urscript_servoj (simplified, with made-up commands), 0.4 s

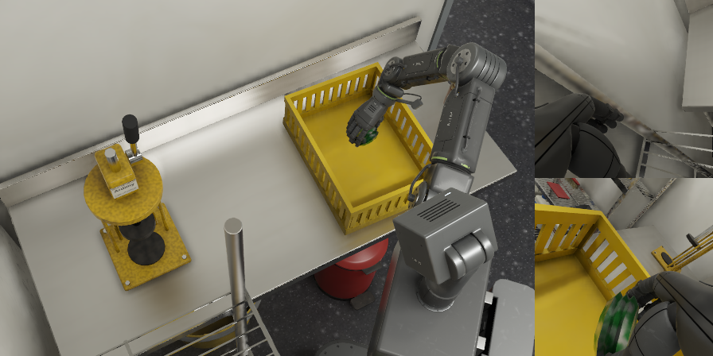R joints 10 112 -68 92 -3 52 49, 256 -536 1052, 2 1 -100, 50 87 2, 58, tips 13 6 104, 18 77 105, 3 77 105, -11 72 102, -23 74 91. L joints 63 68 -53 94 67 -68 23, 575 393 1193, 0 0 -100, -100 0 0, 81, tips 13 10 103, 18 -89 104, 3 -90 105, -11 -90 102, -24 -88 86. Torso joints 897. Camera 234 460 2556, 14 -46 -88, -95 -31 1
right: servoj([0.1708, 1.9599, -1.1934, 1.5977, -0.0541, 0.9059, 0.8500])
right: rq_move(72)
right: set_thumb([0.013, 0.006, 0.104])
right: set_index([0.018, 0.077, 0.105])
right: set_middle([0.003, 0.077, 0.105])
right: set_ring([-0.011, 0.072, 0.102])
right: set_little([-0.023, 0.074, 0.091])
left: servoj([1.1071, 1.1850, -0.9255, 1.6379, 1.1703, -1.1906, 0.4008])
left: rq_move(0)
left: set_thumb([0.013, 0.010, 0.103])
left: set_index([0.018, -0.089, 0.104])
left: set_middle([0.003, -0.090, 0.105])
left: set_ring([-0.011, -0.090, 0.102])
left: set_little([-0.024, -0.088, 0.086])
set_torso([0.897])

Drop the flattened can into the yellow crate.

right: servoj([0.1344, 1.8257, -1.1953, 1.4943, -0.0846, 0.8809, 0.8274])
right: rq_move(119)
right: set_thumb([0.013, 0.027, 0.102])
right: set_index([0.017, 0.065, 0.106])
right: set_middle([0.003, 0.069, 0.104])
left: servoj([1.1066, 1.1859, -0.9254, 1.6386, 1.1706, -1.1902, 0.4008])
